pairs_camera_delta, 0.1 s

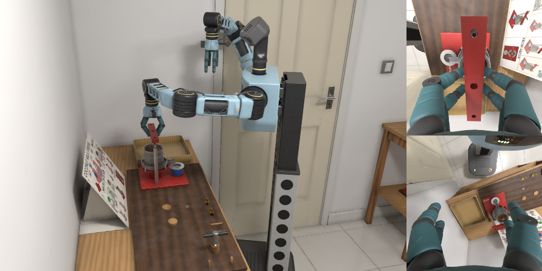R 40 -333 1861, -1 92 40, -13 40 -91, 112, tips 19 -66 131, 19 66 131, -19 66 131, -19 -66 131. L -234 -16 1789, -2 92 39, -98 7 -21, 25, tips 19 20 130, 19 -21 131, -19 -21 131, -19 21 131. Base. Camera 967, 1 -92 -40

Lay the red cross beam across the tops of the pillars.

R: position x=+0 y=+0 z=+0 | L: position x=+0 y=+2 z=+0 rotation rx=+0.1 ry=+0.0 rz=+0.0 grip=-15 thumb thumb_x=+0 thumb_y=-24 thumb_z=-10 index index_x=+0 index_y=+38 index_z=-21 middle middle_x=+0 middle_y=+38 middle_z=-21 ring ring_x=+0 ring_y=-36 ring_z=-20
